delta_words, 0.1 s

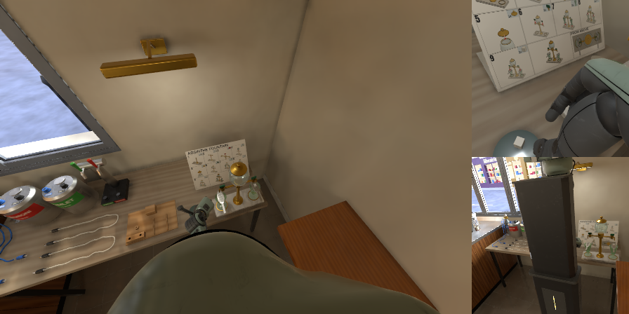R -220 927 381, -42 88 21, 57 8 81, 15, tips 19 32 149, 20 81 150, 8 52 90, -13 48 79. Base. Head -18 50. Camera 1042, 0 77 64, 100 0 0

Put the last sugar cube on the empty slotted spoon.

R left 16 down 30 away 8 tipaway 3 cw 1 open 1t500500500i500500500m500501499r500500500 B500500500 E500500
